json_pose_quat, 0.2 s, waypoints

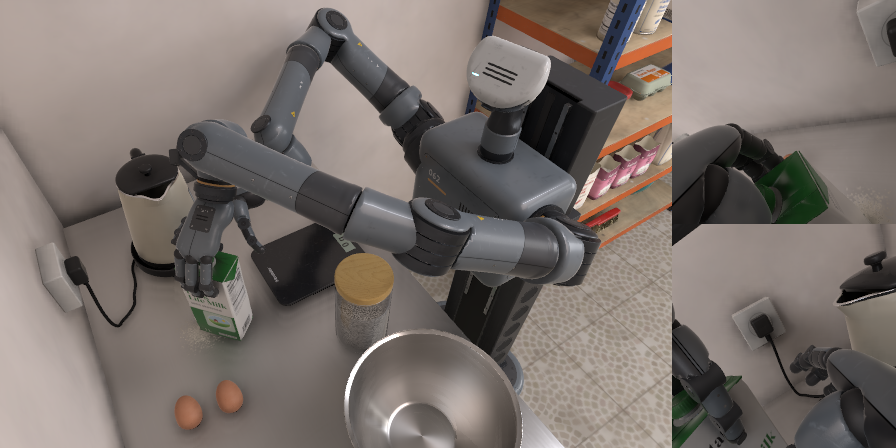R 581 -132 155, 54 70 -47, 78 -62 -2, 96, tips 16 -31 111, 31 123 112, 6 125 113, -20 125 110. L 620 -74 182, -1 0 -100, -75 -66 1, 53, tips 17 -11 124, 27 -80 125, 6 -81 125, -16 -80 121. Camera 681 470 830, -34 -59 -73, -86 51 -1
{"right": {"position": [0.581, -0.132, 0.155], "rotation": [0.230, -0.774, -0.369, -0.460], "gripper": 0.096, "thumb": [0.016, -0.031, 0.111], "index": [0.031, 0.123, 0.112], "middle": [0.006, 0.125, 0.113], "ring": [-0.020, 0.125, 0.110]}, "left": {"position": [0.620, -0.074, 0.182], "rotation": [0.003, 0.912, -0.411, -0.006], "gripper": 0.053, "thumb": [0.017, -0.011, 0.124], "index": [0.027, -0.080, 0.125], "middle": [0.006, -0.081, 0.125], "ring": [-0.016, -0.080, 0.121]}}

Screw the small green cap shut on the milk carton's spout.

{"right": {"position": [0.580, -0.131, 0.155], "rotation": [0.230, -0.774, -0.370, -0.460]}, "left": {"position": [0.618, -0.084, 0.182], "rotation": [-0.001, 0.935, -0.354, -0.006], "gripper": 0.038, "thumb": [0.019, -0.043, 0.117], "index": [0.026, -0.062, 0.122], "middle": [0.006, -0.068, 0.122], "ring": [-0.015, -0.075, 0.120]}}
